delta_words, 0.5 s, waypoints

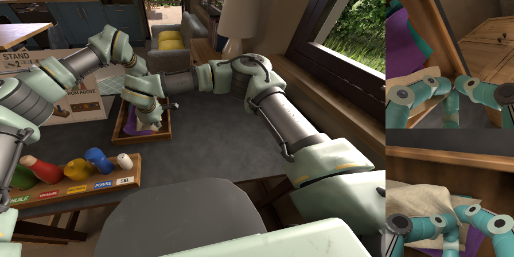R -162 420 418, -10 90 43, -34 38 -86, 0, tips 0 0 139, 10 8 148, -7 6 146. L -219 339 607, 6 81 58, -24 -55 80, 5, tips 0 15 147, 8 -3 146, -8 -3 146. Base. Head -10 48. Camera 477, 0 75 66, 100 0 0

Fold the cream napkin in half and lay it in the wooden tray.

R down 1 tipaway 0t500505497i494494496m504497497 L right 0 close 5t500499500i496500498m503501499 B500500500 E500500
